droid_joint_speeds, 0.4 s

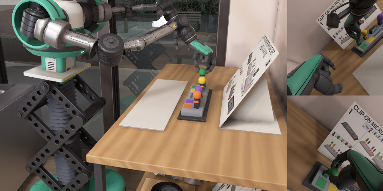R joints 74 -3 -57 61 26 -82 49, 630 75 971, -2 2 -100, 100 2 -2, 19, tips 15 28 124, 24 61 125, 7 64 125, -10 43 56, -22 41 51. L joints 97 73 -86 116 -109 64 -143, 514 256 1026, 0 0 -100, -98 17 0, 28, tips 15 -17 124, 15 -77 125, 7 -43 74, -10 -40 66, -22 -39 60. Torso joints 268. Base. Camera 742 -1196 1312, -27 90 -34, 96 28 -1

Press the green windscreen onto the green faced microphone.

[0.03, 0.02, -0.09, -0.04, 0.08, 0.06, 0.04, 0.95, -0.002, -0.009, 0.005, 0.000, 0.005, 0.001, 0.000, 0.004, 0.001, 0.000, 0.000, 0.000, 0.000, 0.000, 0.000, -0.01, 0.00, -0.01, 0.00, -0.01, -0.01, 0.00, 0.71, 0.000, 0.000, 0.000, 0.000, 0.000, 0.000, 0.000, 0.000, 0.000, 0.000, 0.000, 0.000, 0.000, 0.000, 0.000, 0.003, 0.000, 0.000, 0.000]
